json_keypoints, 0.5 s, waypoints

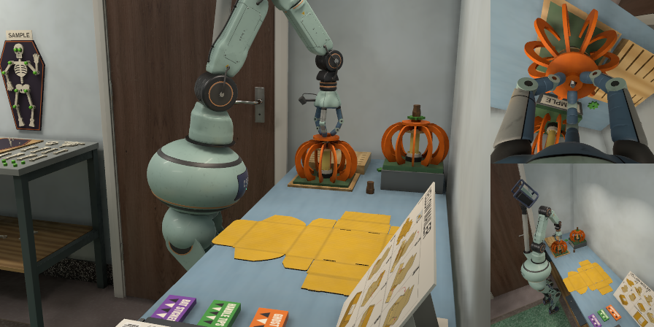R 329 191 958, -1 1 -100, 27 96 1, 26, tips 0 -20 146, 19 11 146, -18 10 146. Base. Camera 368 -1723 1307, -17 96 -24, 99 17 -1
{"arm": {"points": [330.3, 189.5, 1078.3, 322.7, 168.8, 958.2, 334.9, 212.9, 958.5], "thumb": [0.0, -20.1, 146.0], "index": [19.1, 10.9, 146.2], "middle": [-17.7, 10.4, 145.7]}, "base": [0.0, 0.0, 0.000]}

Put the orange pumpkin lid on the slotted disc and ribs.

{"arm": {"points": [330.1, 189.4, 1066.1, 324.5, 175.9, 946.0, 332.7, 205.6, 946.2], "thumb": [0.0, -5.4, 139.0], "index": [0.1, -1.1, 135.2], "middle": [-1.7, 0.4, 136.7]}, "base": [-0.1, 0.2, 0.000]}
